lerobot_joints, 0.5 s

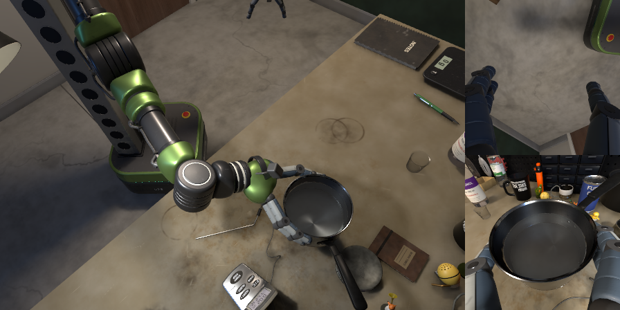R joints 57 43 45 72 -79 18, 643 -750 1009, 86 -32 -41, -35 -94 0, 122, tips 0 -70 146, 12 70 146, -12 69 147. L joints 0 39 36 0 -116 0, 600 220 784, 0 0 -100, -100 0 0, 126, tips 0 75 145, 12 -74 147, -12 -74 147. Torso joints 656. Camera 542 -1003 1602, -8 54 -84, 100 1 -8
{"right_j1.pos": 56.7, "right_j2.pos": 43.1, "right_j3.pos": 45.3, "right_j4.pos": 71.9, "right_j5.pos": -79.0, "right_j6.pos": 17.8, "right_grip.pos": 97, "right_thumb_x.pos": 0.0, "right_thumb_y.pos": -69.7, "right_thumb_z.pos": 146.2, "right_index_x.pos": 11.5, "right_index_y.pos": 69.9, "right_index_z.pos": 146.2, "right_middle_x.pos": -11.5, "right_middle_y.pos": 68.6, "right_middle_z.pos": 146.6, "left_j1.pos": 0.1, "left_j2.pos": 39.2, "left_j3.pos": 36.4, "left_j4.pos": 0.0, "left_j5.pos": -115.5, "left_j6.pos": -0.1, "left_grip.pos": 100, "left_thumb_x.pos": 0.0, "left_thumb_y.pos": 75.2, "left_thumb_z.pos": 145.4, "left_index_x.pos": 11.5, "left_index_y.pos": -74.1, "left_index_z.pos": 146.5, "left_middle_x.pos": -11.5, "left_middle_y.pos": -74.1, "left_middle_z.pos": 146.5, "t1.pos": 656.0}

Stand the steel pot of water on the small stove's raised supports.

{"right_j1.pos": 56.7, "right_j2.pos": 43.2, "right_j3.pos": 43.7, "right_j4.pos": 72.3, "right_j5.pos": -78.4, "right_j6.pos": 16.1, "right_grip.pos": 85, "right_thumb_x.pos": 0.0, "right_thumb_y.pos": -43.9, "right_thumb_z.pos": 151.2, "right_index_x.pos": 11.5, "right_index_y.pos": 46.1, "right_index_z.pos": 150.2, "right_middle_x.pos": -11.5, "right_middle_y.pos": 45.7, "right_middle_z.pos": 150.5, "left_j1.pos": 0.1, "left_j2.pos": 39.1, "left_j3.pos": 36.6, "left_j4.pos": 0.0, "left_j5.pos": -115.5, "left_j6.pos": -0.2, "left_grip.pos": 100, "left_thumb_x.pos": 0.0, "left_thumb_y.pos": 75.2, "left_thumb_z.pos": 145.4, "left_index_x.pos": 11.5, "left_index_y.pos": -74.1, "left_index_z.pos": 146.5, "left_middle_x.pos": -11.5, "left_middle_y.pos": -74.1, "left_middle_z.pos": 146.5, "t1.pos": 656.2}
